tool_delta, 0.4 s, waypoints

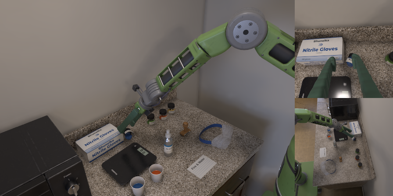R -138 667 878, -49 80 35, 64 5 77, 55. Camera 783, -3 50 86, 100 5 0

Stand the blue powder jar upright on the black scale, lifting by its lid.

R513543531480489551500
